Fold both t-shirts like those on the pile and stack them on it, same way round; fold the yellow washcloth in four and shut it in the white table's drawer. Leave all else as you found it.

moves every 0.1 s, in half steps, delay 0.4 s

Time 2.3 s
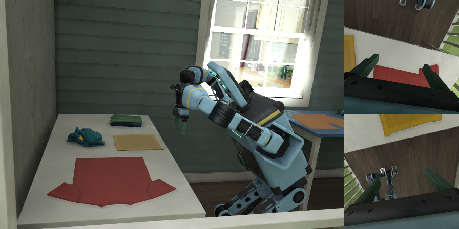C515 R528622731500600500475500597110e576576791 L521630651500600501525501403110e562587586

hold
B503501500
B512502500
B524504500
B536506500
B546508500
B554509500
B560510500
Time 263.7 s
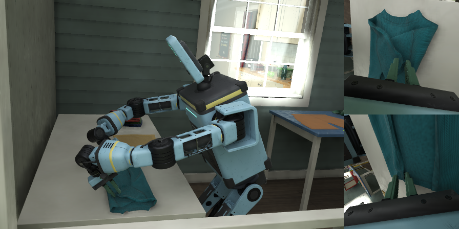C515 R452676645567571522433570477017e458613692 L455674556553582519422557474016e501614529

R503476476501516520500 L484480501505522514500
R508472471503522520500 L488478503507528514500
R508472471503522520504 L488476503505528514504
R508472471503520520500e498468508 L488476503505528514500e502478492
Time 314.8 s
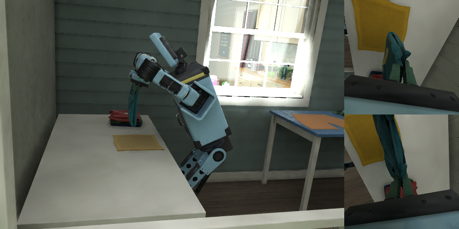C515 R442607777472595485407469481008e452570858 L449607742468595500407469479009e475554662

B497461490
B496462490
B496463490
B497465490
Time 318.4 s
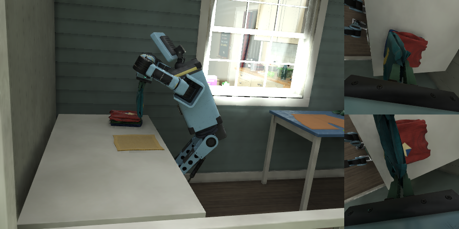C515 R446616860478597489403476489008e466576942 L451616824476597504404476487009e459558745

R466524494501500486500 L466524494503500486500e492526494
R464524494501500486500 L464526494503500486500e492524498
R464524496501498486500 L464524494503500486500
R464524496503498486500 L464526494501500484500
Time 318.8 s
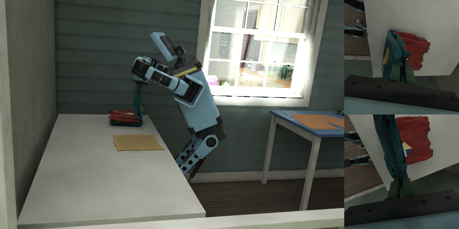C515 R440621859485598490402484488008e464579940 L445621824483598505402484487009e457563744

R464526496503500486500 L466526496501500484500
R466528494501500486500e485512477 L468526496501500486500
R470528496501498486500e485510475 L470528496503500486500
R470528496501498486500e484510473 L470528496503500486500
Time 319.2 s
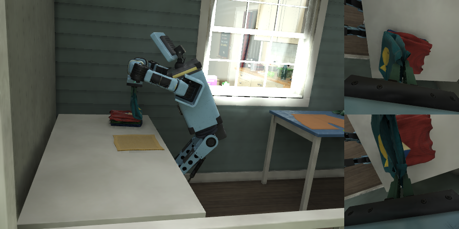C515 R433626858496599490401494487008e460582937 L437626823494600507401495487009e455569743

R470528496503500486500e484516473 L470530496501502486500
R472528496501500486500e484516471 L472528496501502486500
R474532496501500486500 L474532496501500486500
R472528496501500486500 L472528496503500486500
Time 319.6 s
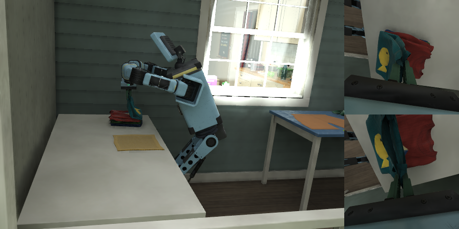C515 R426632857506599492401505486008e457585931 L430632822505600508401506487009e453576744

R474532496503498484500 L474532496503500484500
R472530498503498484500 L472530496503500484500
R474532497503500484500 L474532496501500482500
R474532497503500484500 L476532495501500482500
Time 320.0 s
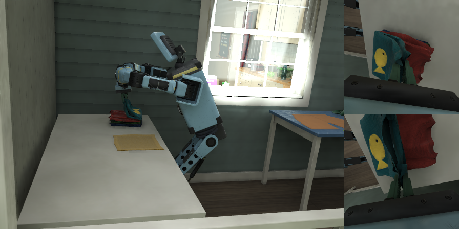C515 R419638856517598493402516487008e453589925 L424638821515599509402516488009e451581747

R474534496503498482500 L476534497503500482500
R476534495503498482500 L476532495503500482500
R478532497503500482500 L478532495503502482500
R480530497501500484500 L480528497503502484500
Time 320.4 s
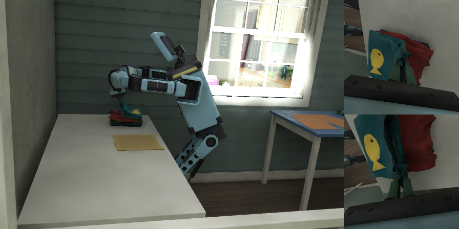C515 R413645856529596495405528487008e450593917 L418645820527596510405528488009e449588751

R482528497501498486500 L482528499501500486500
R484526499503498486500 L484526499501500486500
R486524499503500488500 L486524499501500486500
R492516498502500492500 L492514498
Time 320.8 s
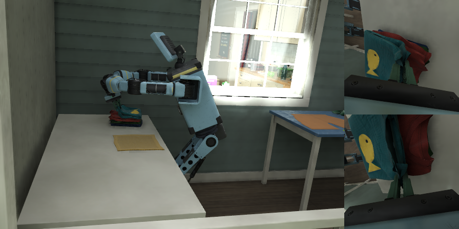C515 R408652855542591497410541487008e447598905 L413652819540591512409541490009e448596759

hold
hold
hold
L500502500500500498500
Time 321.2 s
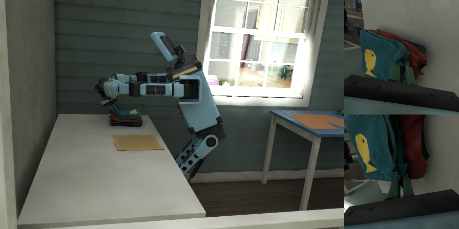C515 R405658855550587498414549487008e446602891 L409658819549586513414550490009e448601771

hold
hold
hold
hold
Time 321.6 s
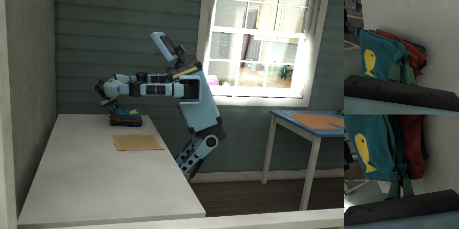C515 R405658855550586498414550486008e446603889 L409658819548587513414550490009e448602772

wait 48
R494500500500500502510 L496500498500500504510
R490502499498500506512 L490500499498500506511
R488500497498500508500 L488500497498500506500
R488500499498500508510 L488500499498500508510
R488500499498500508500 L488500499498500508500
